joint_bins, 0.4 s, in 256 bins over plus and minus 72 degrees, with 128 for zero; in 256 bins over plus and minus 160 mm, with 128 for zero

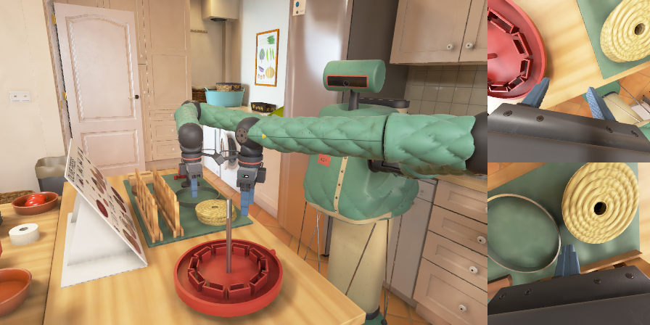R joints 105 52 -100 118 -80 85 -97, 672 -201 70, -1 5 -100, 31 95 4, 0. L joints 112 38 -102 118 105 -82 27, 648 66 119, 1 -3 -100, -76 -64 1, 72. Torso joints 544. Base. Camera 1150 674 476, -60 -75 -28, -79 62 2

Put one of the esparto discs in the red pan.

128 128 128 128 128 128 128 0 122 113 129 128 123 134 117 167 129 128 128 128
